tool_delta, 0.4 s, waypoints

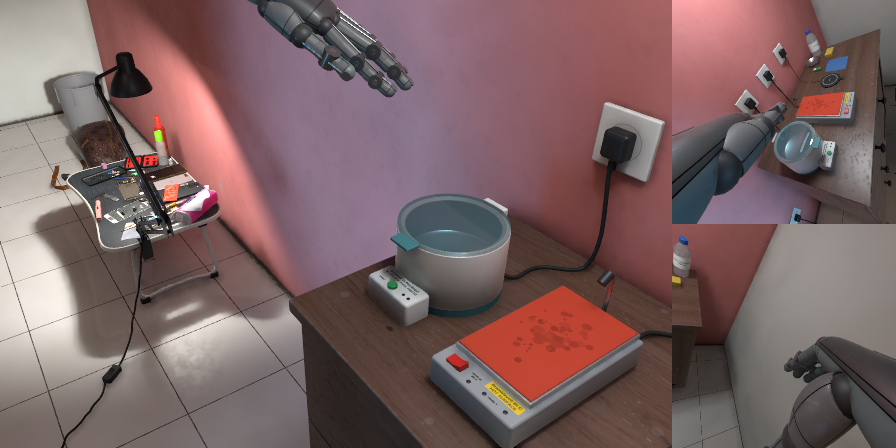R 49 215 -300, 0 100 0, 98 0 -21, 114, tips 18 -13 147, 25 124 148, 5 125 149, -15 125 145, -33 123 122. L -48 276 725, 0 100 0, -98 0 21, 33, tips 66 -123 90, 31 -166 121, 5 -182 121, -21 -173 116, -48 -146 102. Camera 548, -1 54 84, 100 2 0

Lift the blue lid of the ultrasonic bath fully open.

R500500500500500500500 L512508550511507500501t501500500i501497496m500500500r500501501l500500500
